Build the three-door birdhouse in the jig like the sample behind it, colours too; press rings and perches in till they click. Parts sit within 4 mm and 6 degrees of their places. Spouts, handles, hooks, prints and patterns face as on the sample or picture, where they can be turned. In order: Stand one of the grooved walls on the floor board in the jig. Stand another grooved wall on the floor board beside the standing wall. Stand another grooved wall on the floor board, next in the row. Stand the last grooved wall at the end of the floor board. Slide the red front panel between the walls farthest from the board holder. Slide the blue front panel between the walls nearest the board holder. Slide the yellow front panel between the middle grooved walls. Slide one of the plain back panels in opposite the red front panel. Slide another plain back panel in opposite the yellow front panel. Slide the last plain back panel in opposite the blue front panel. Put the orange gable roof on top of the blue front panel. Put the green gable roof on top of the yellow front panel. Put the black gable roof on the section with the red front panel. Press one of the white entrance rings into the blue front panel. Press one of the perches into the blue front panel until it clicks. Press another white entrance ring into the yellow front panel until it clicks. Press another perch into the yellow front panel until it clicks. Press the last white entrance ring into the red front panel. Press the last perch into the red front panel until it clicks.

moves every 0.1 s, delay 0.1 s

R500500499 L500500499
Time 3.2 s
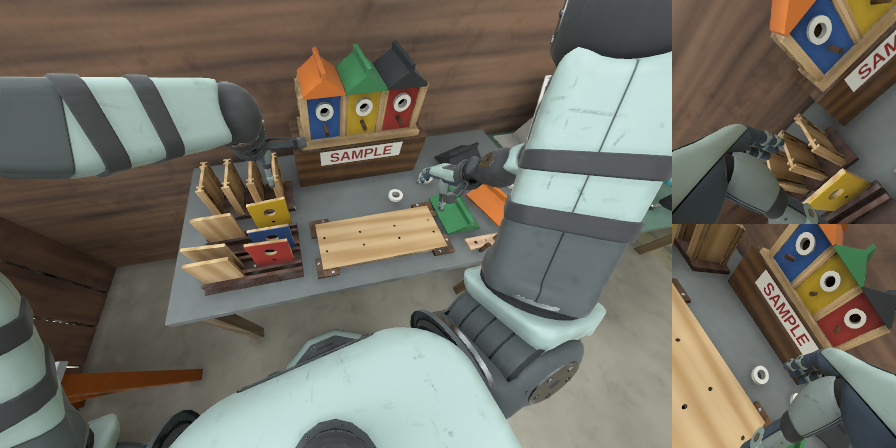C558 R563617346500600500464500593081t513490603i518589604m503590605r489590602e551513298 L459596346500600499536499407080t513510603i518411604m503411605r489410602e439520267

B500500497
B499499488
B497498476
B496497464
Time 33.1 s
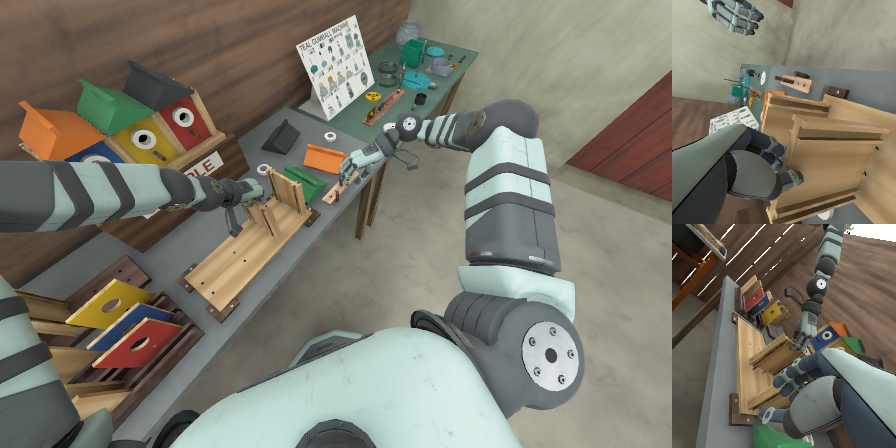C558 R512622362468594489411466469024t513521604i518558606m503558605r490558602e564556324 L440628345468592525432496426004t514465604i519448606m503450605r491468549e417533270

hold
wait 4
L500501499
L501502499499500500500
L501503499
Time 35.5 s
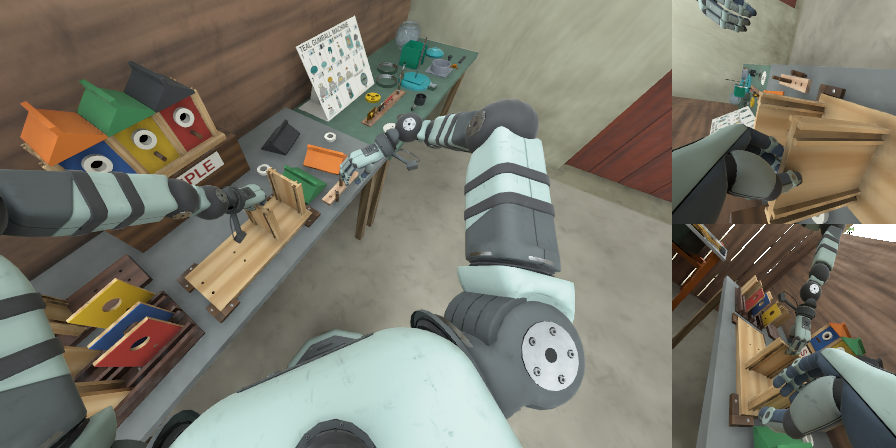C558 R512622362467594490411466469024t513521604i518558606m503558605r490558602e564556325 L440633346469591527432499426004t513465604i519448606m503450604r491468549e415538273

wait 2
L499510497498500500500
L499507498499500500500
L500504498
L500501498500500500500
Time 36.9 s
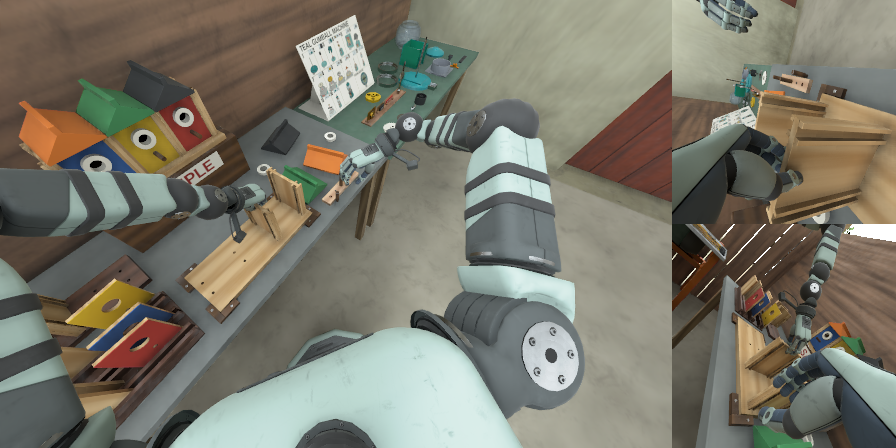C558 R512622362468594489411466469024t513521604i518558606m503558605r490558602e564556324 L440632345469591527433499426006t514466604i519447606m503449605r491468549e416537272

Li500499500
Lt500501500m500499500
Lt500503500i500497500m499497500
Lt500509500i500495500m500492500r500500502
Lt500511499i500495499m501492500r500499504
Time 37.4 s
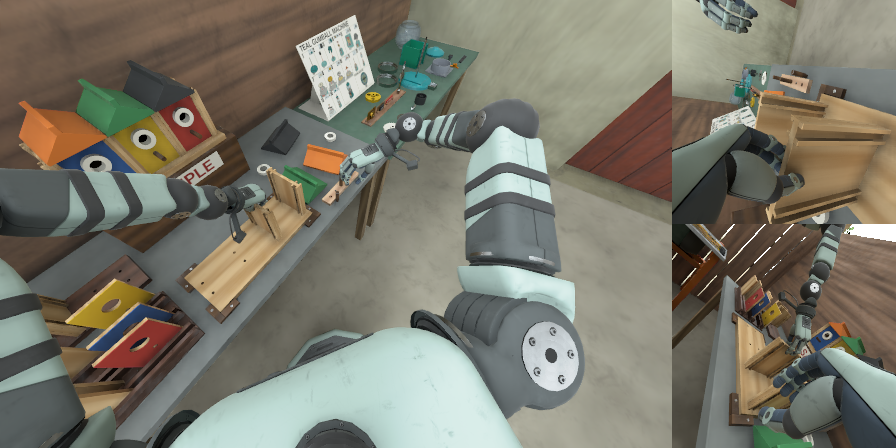C558 R512622362468594489411466469024t513521604i518558606m503558605r490558602e564556324 L440633345469591527433499426014t513471605i519443606m502444605r491468549e416537272

Lt499508500i501498500m502495501
Li501501500m502499501r500499504
L500499499t500504500i500499500m502499500r500499503
L500491499m501500500
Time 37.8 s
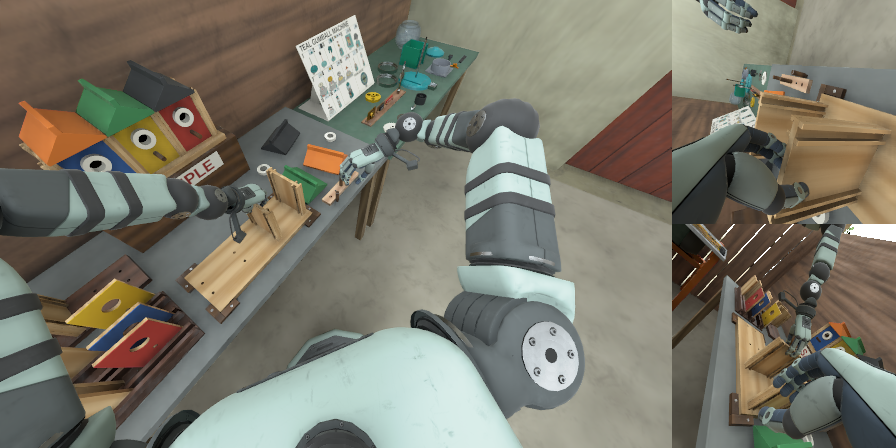C558 R512622362468594489411466469024t513521604i518558606m503558605r490558602e564556324 L440632345469591527433499426026t513479604i520441606m505439606r491467554e416537272

L499482498t500502500m501501500
L490476493
L479475486500499500500m500501500e484484476
L466483478
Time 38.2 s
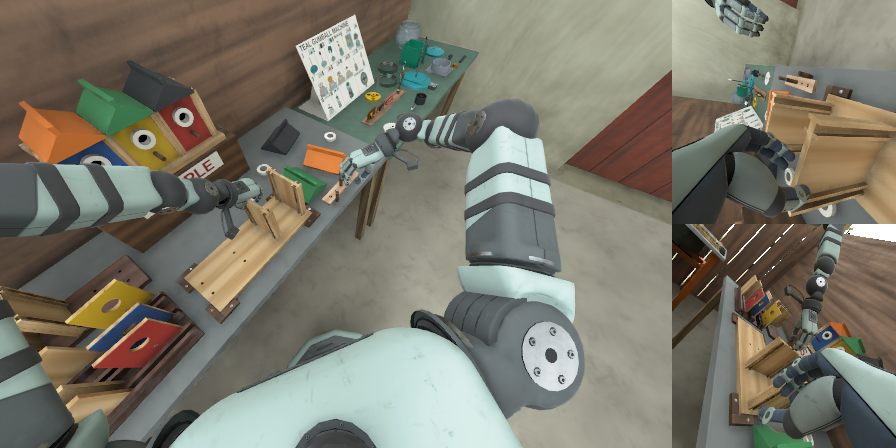C558 R512622362467594489411466469024t513521604i518558606m503558605r490558602e564556324 L436623343469591527433499426028t513481604i519440606m506440606r491466555e413530265

L457494473500499500500
L453500471500499500500
L453501471500499501500
L453500472500498501500
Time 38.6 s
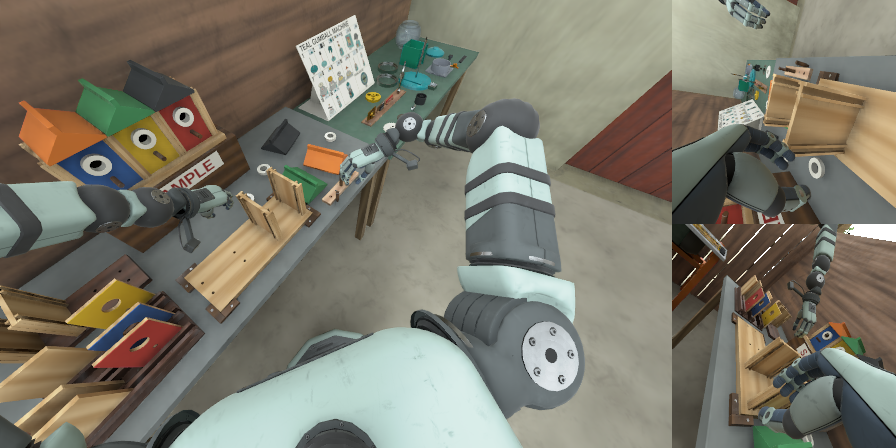C558 R512622362467594489411466469024t513521604i518558606m503558605r490558602e564556324 L418622331469591527434499425028t513481604i519440606m505440606r491466555e401529252

L453500473
L452500473500499500500e476507465
L451500474500499500500e479508465
L451499475500498500500e483508468
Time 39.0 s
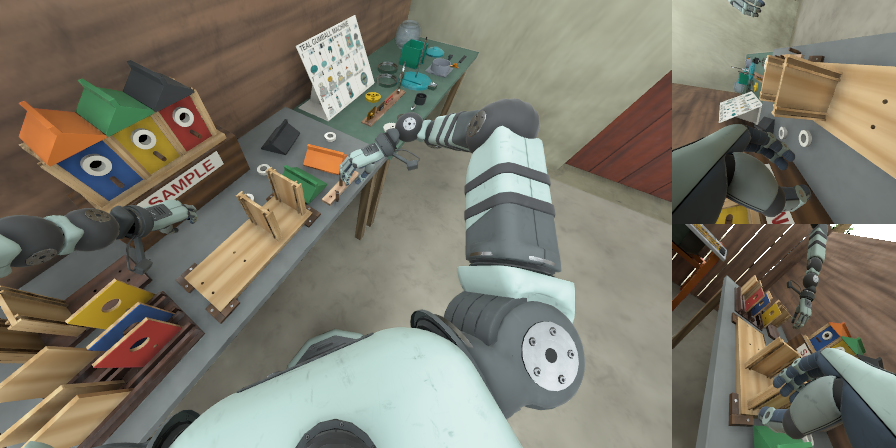C558 R512622362468594489411466469024t513521604i518558606m503558605r490558602e564556325 L398621320468591526435500424028t513481604i519440606m505440606r491466555e392531237

L451499476e486508471
L451500477500498501500e488509474
L450500477
L450500476
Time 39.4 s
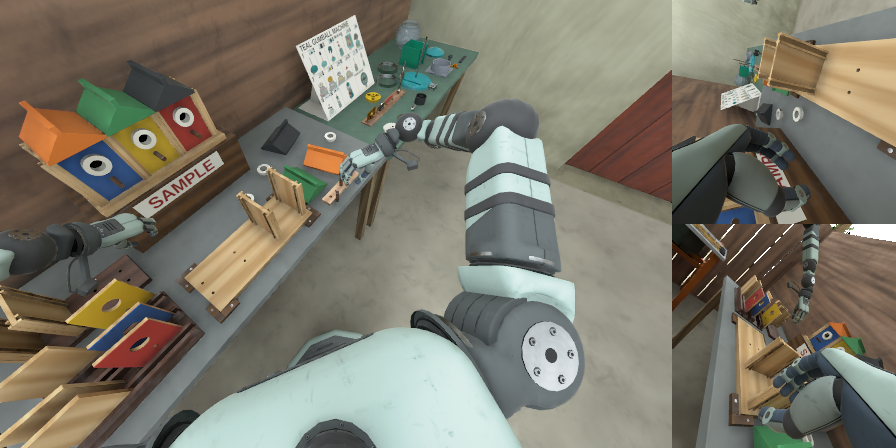C558 R512622362468594489411466469024t513521604i518558606m503558605r490558602e564556325 L377621311467591526437500422028t513481604i519440606m505440606r491466555e386535225

L451499475500499500500
L452500474500498500500
L453500473
L454500472500499500500
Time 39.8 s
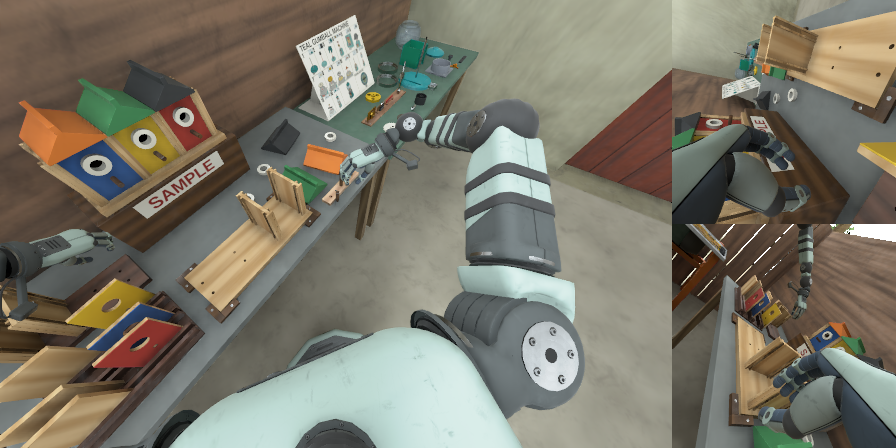C558 R512622362468594489411466469024t513521604i518558606m503558605r490558602e564556325 L356621300467591526438500421028t513481604i519440606m505440606r491466555e383538218

L454499471500499500500
L455500470500498501500
L455500469
L456500468500499500500
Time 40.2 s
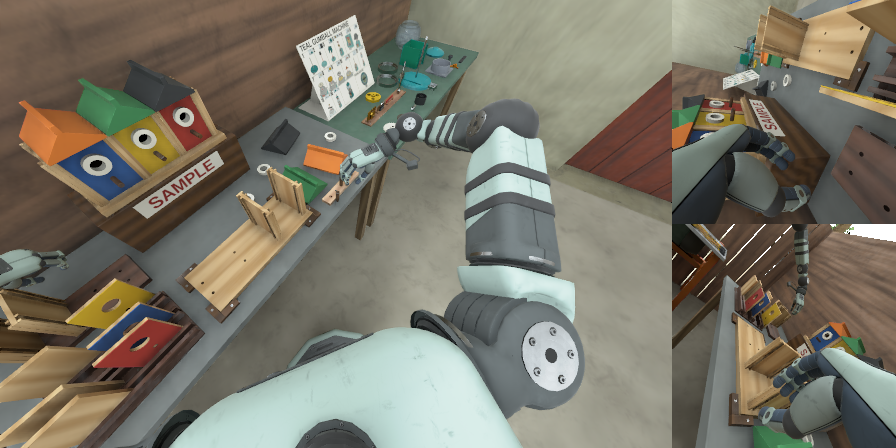C558 R512622362468594489411466469024t513521604i518558606m503558605r490558602e564556325 L337620288467591525440500420028t513481604i519440606m505440606r491466555e381544213

L457500468500499500500
L460500471
L465502474500499500500
L477506482
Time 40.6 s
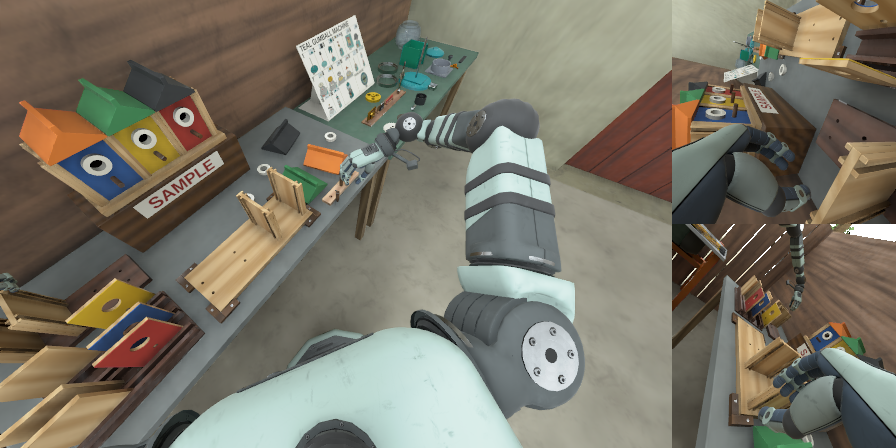C558 R512622362468594489411466469024t513521604i518558606m503558605r490558602e564556325 L320621275467591525440500420028t513481604i519440606m505440606r491466555e378553213

L489510491
L497507497
L500503499
hold
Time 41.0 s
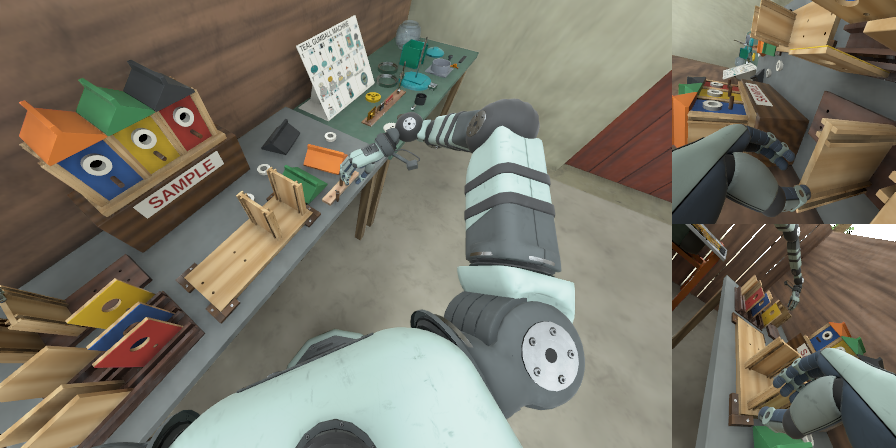C558 R512622362468594489411466469024t513521604i518558606m503558605r490558602e564556325 L317623273467591525441500419028t513481604i519440606m505440606r491466555e377557213

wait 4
L502500500
hold
hold
hold
L501506500
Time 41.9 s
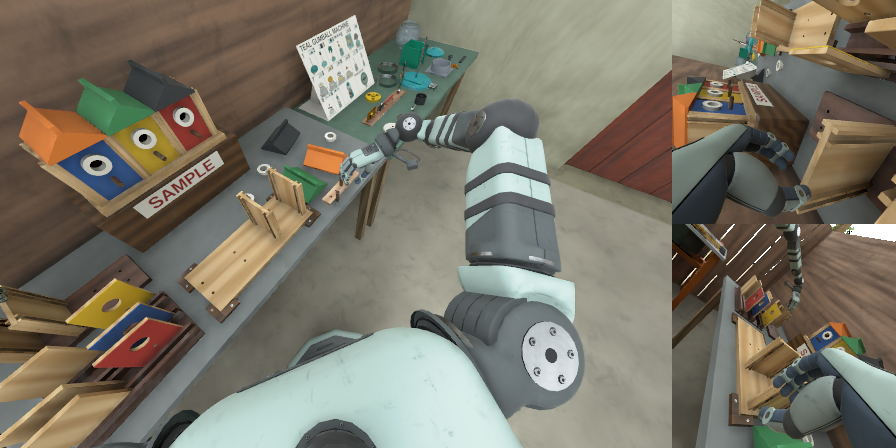C558 R512622362468594489411466469024t513521604i518558606m503558605r490558602e564556325 L317623273467591525441500419028t513481604i519440606m505440606r491466555e377557213

L501512500500499500500
L501518499
L501519499
L500517499
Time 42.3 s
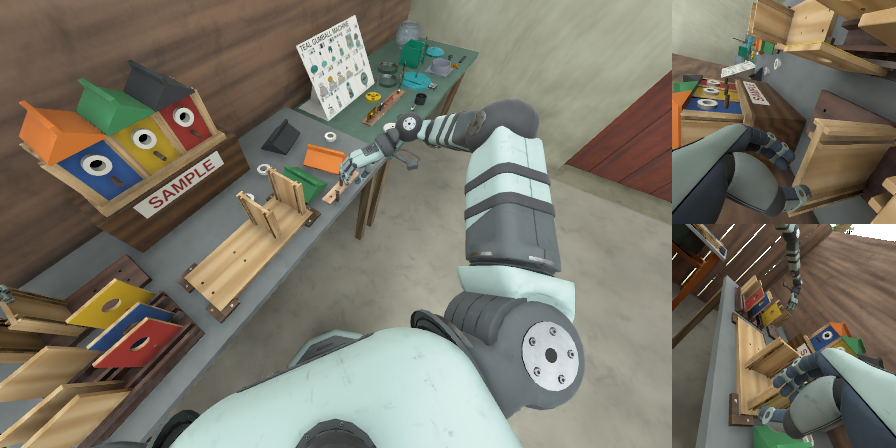C558 R512622362468594489411466469024t513521604i518558606m503558605r490558602e564556325 L317629273467591524442500419028t513481604i519440606m505440606r491466555e376560214

L501512499
L501507499
hold
hold
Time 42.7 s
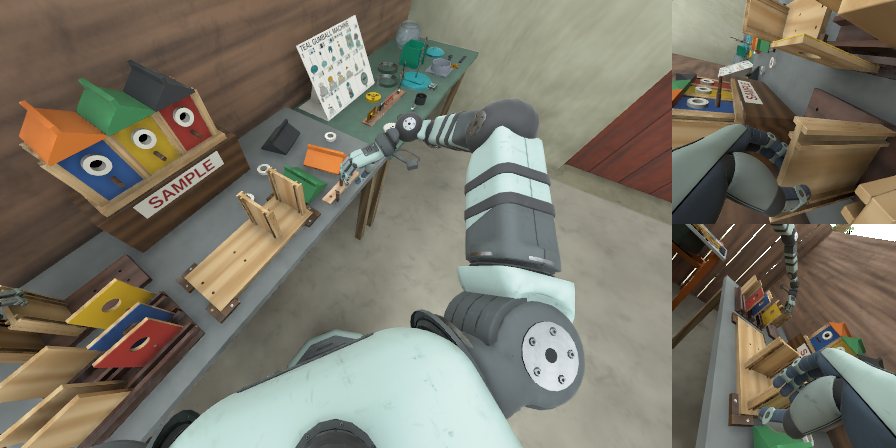C558 R512622362468594489411466469024t513521604i518558606m503558605r490558602e564556325 L317633274466591524442500419028t513481604i519440606m505440606r491466555e376563215

hold
Lt500487500i499505500m498506501r500501495
Lt500484499i499507500m498509499
Lt501483498i499508500m499509498r500502496
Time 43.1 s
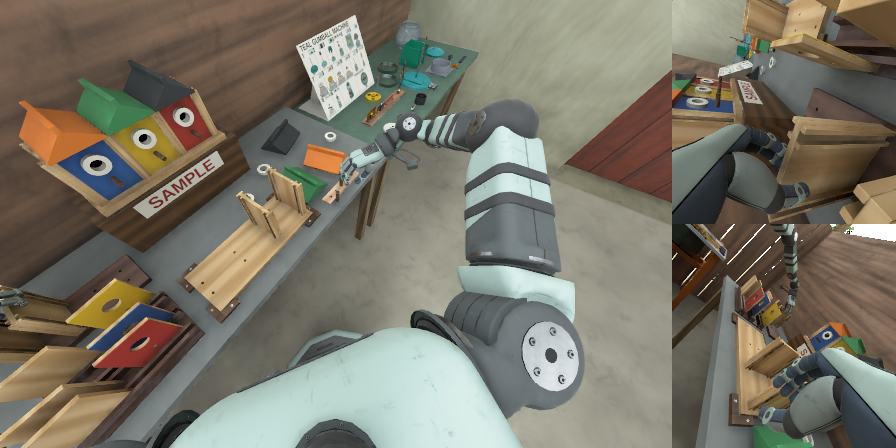C558 R512622362468594489411466469024t513521604i518558606m503558605r490558602e564556325 L317633273466591524442500419015t513472605i519444606m504445606r491467551e376563215

Lt501489498i499509499m500510497r500501498
Lt501490497i499509498m500510496
Lt502485494i499512496m500511495
Lt503479491m500511494
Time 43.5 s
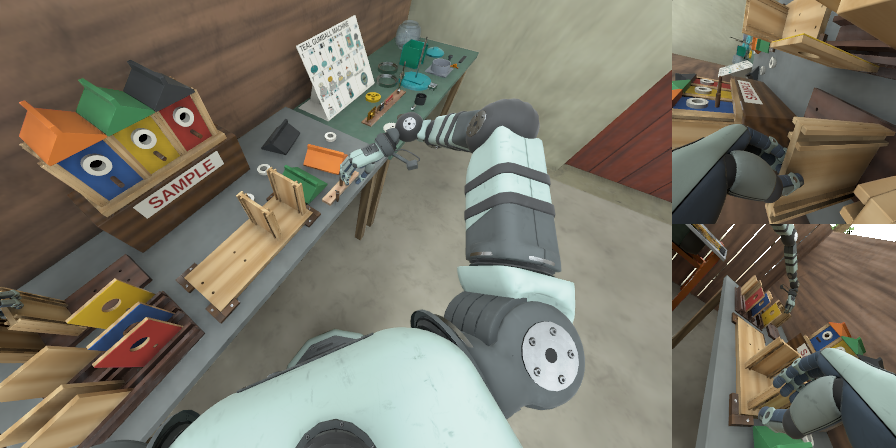C558 R512622362468594489411466469024t513521604i518558606m503558605r490558602e564556325 L317633273466591524442500419005t513467604i518450605m502450604r491468549e376563215

Lt503476490m501511494
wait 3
L501491499
L502481500
L508471507500497500500
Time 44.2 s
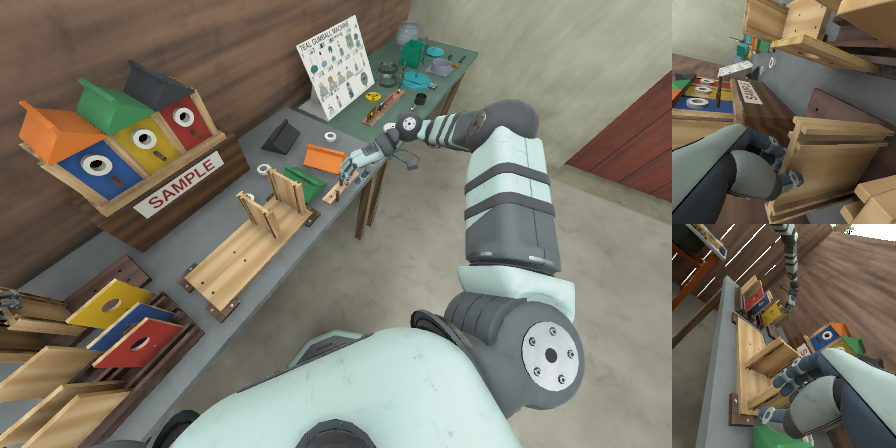C558 R512622362468594489411466469024t513521604i518558606m503558605r490558602e565556325 L317631273467591524441500419004t513466605i518449606m503450605r491468549e376560214

L515467514500494500500e509467492
L525471524501490501500
L533479531501487501500
L537484535500485501500
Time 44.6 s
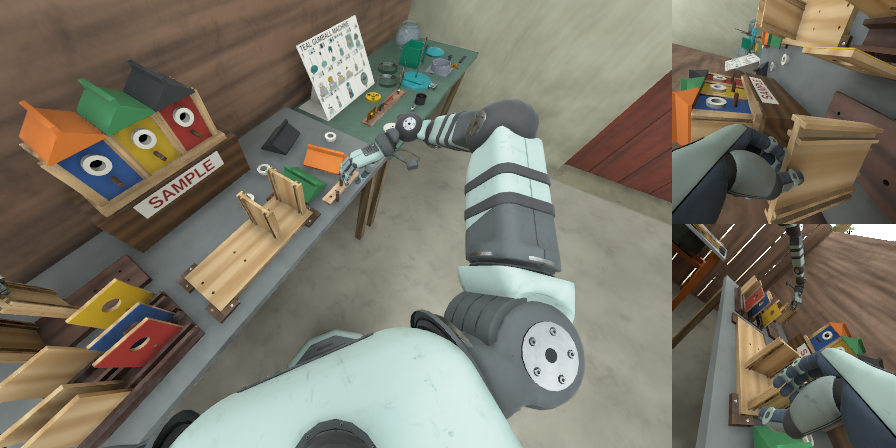C558 R512622362468594489411466469024t513521604i518558606m503558605r490558602e564556325 L324619281464591521450500413004t514466605i518448606m503450604r491468549e380546211

L538485536501485501500
L540487535502487501500
L543488532503490500500e509483507
L546492527504493499500e507488504
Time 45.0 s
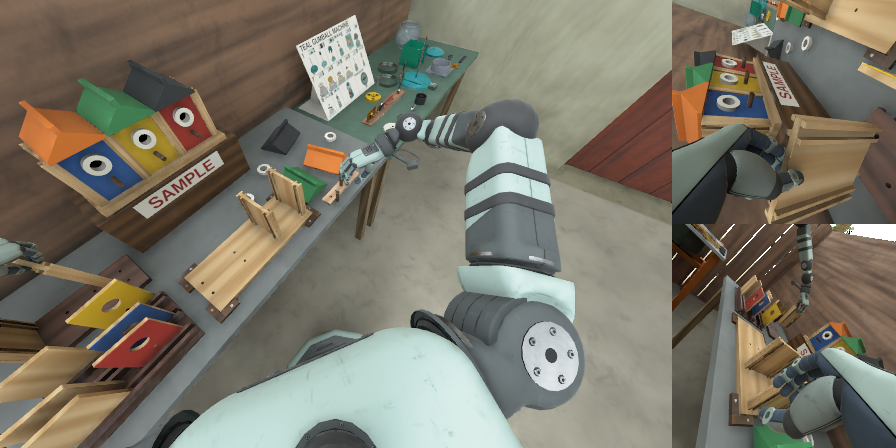C558 R512622362468594489411466469024t513521604i518558606m503558605r490558602e564556325 L340613296459590514469501405004t514466605i518448606m503450604r491468549e385536214

L548495523505496499500e505491503
L549498518506500498500e503495501
L551501514507503498500e501499498
L552505510508506497500e498504496
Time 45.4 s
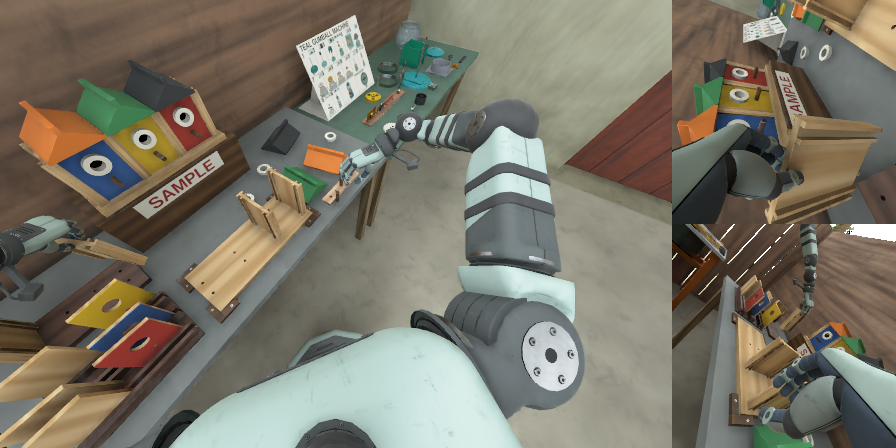C558 R512622362468594489411466469024t513521604i518558606m503558605r490558602e564556325 L360611305460590519473508404004t514466605i518448606m503450604r491468549e387533214

L552507507508507497500e495508495
L552507506509508497500
L553508506508509497500
L553508507506510497500
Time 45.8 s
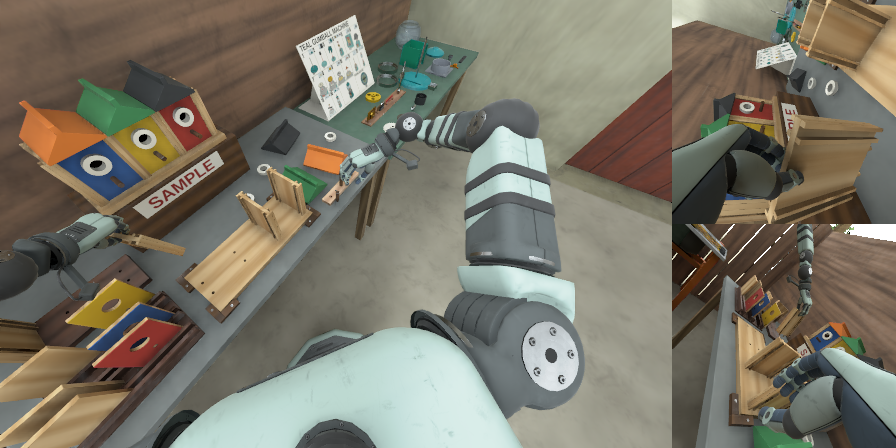C558 R512622362468594489411466469024t513521604i518558606m503558605r490558602e564556325 L383613310466588534464521409004t515466605i518448606m503450604r491468549e384537214

L552508508503510499500
L551508510498512502500
L550509511494513504500
L545508512491513505500
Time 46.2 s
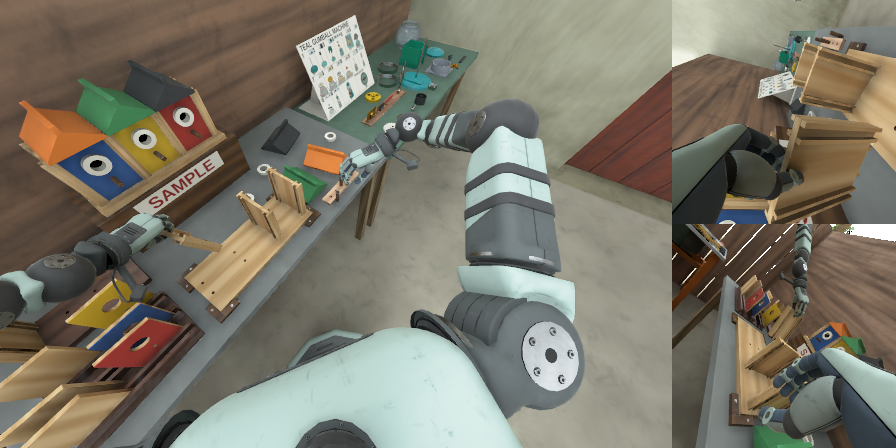C558 R512622362468594489411466469024t513521604i518558606m503558605r490558602e564556325 L404617314472587539450522416004t515466605i518448606m503450604r491468549e387534226

L539508512489512506500
L533507511489511506500
L528508509490510505500
L517512505494506503500
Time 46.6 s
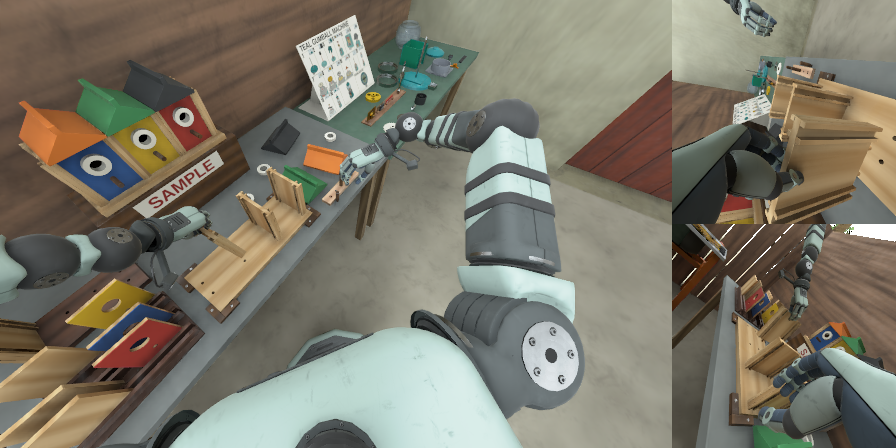C558 R512622362468594489411466469024t513521604i518558606m503558605r490558602e564556324 L420620319470590531435504424004t515466605i518448606m503450604r491468549e397527243

L507514501497503502500e503506515
L501510499
hold
hold
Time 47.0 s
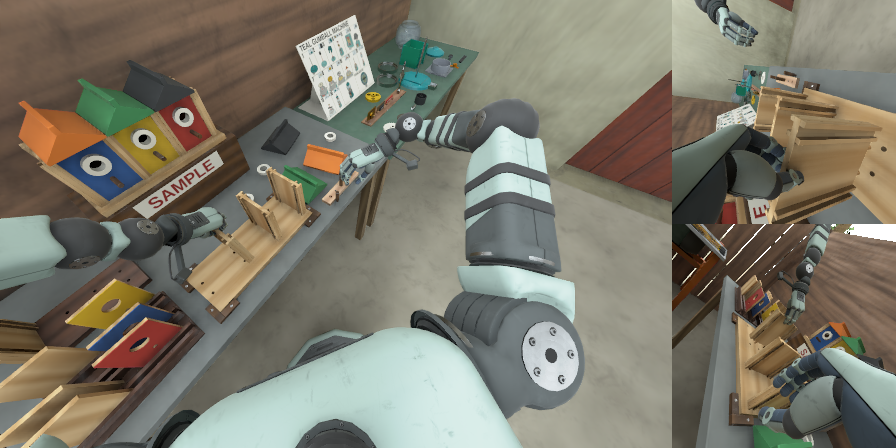C558 R512622362468594489411466469024t513521604i518558606m503558605r490558602e564556324 L423624320469591528432499427004t515466605i518448606m503450604r491468549e398528247

hold
hold
hold
L499501498
hold
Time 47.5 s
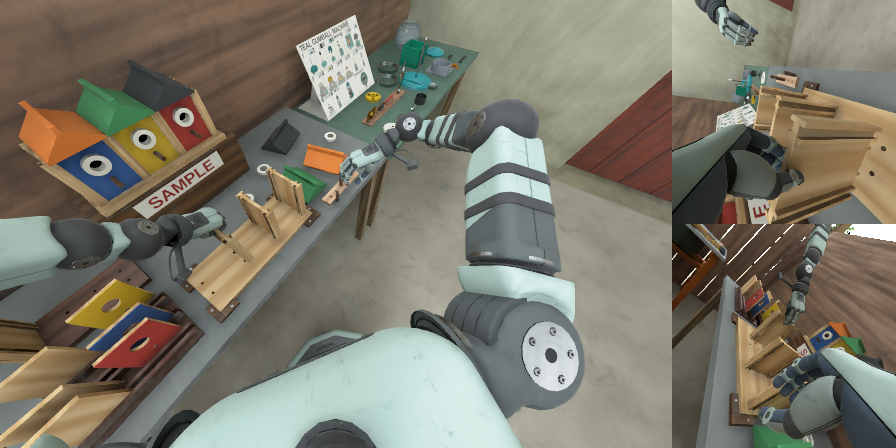C558 R512622362468594489411466469024t513521604i518558606m503558605r490558602e564556325 L423624320469591528432499427004t515466605i518448606m503450604r491468549e398528246

hold
L500500499
hold
L500501499
L500504499498500500500
L500508500496500501500
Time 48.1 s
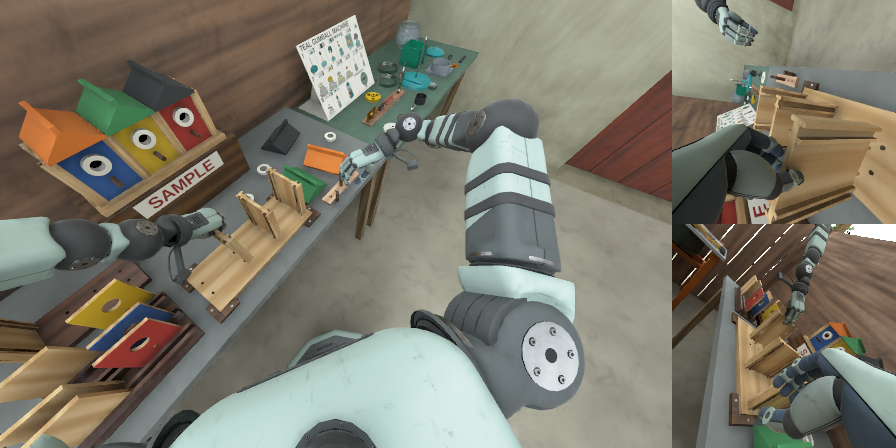C558 R512622362468594489411466469024t513521604i518558606m503558605r490558602e564556325 L422625320469591528432499427004t515466605i518448606m503450604r491468549e398528247

L501510501495501501500
L501509501495501501500
hold
L500502499
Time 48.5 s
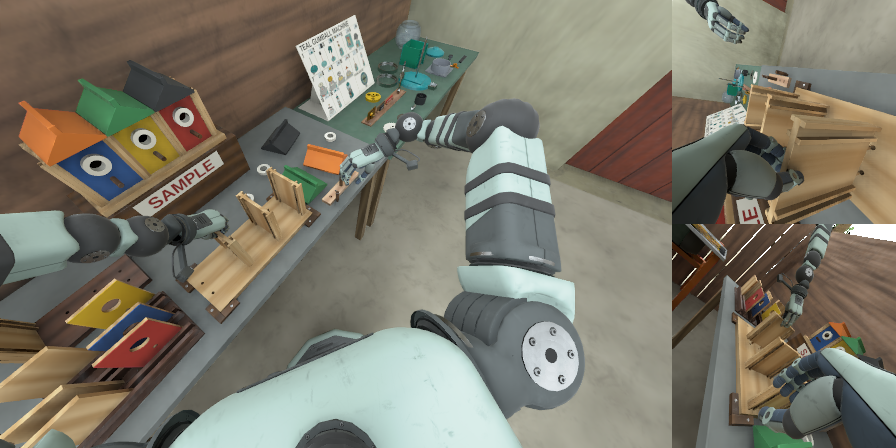C558 R512622362468594489411466469024t513521604i518558606m503558605r490558602e564556324 L422628320468592521432493427004t515466605i518448606m503450604r491468549e400529250

hold
hold
hold
hold
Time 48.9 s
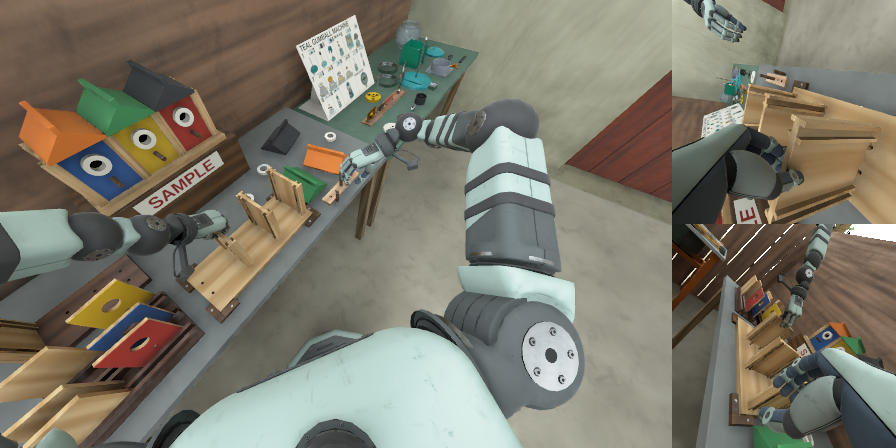C558 R512622362468594489411466469024t513521604i518558606m503558605r490558602e564556324 L422628320468592521432493427004t515466605i518448606m503450604r491468549e400529251

L500502499
L500503499
L500504499
L500505499
L500505498499500500500
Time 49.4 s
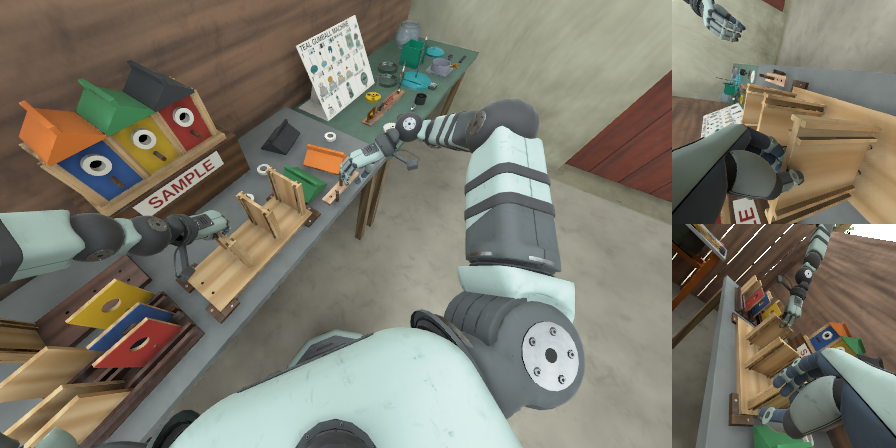C558 R512622362468594489411466469024t513521604i518558606m503558605r490558602e564556325 L422629320468592521432493427004t515466605i518448606m503450604r491468549e400530251

L500505498
L499506498
hold
L499504499
